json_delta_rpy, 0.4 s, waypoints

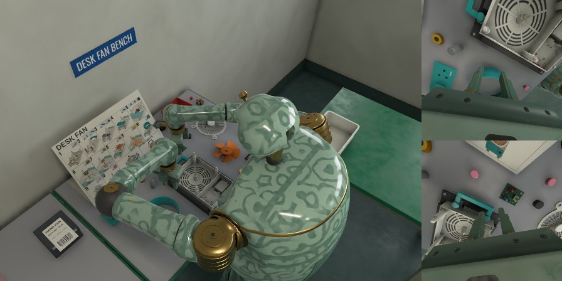R 558 -121 78, -1 -1 -100, 65 -76 0, 30. L 444 48 106, -1 1 -100, -96 -26 1, 36. Base. Camera -158 519 1231, 42 -50 -76, -77 -64 0

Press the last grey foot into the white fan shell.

{"right": {"position": {"x": 32.6, "y": -35.4, "z": -4.8}, "rotation": {"roll": 0.1, "pitch": 0.2, "yaw": 36.6}}, "left": {"position": {"x": 83.3, "y": 10.2, "z": -13.0}, "rotation": {"roll": 0.0, "pitch": -0.4, "yaw": 0.0}}, "base": {"forward": 0.0, "left": -0.1, "turn_left": 0.0}}
